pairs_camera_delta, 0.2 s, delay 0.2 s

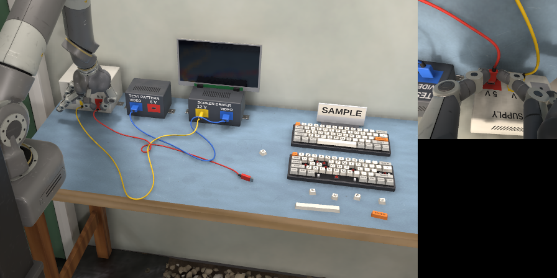R -351 -110 1780, 4 56 82, -100 -3 8, 9, tips 0 -7 175, 30 126 155, 0 26 178, -30 117 162. Camera 1822, 0 -81 -58

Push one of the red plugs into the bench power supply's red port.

position x=+0 y=-3 z=+4 grip=-9 thumb thumb_x=+0 thumb_y=+17 thumb_z=-8 index index_x=+0 index_y=+0 index_z=+0 middle middle_x=+0 middle_y=-25 middle_z=-10 ring ring_x=+0 ring_y=+0 ring_z=+0
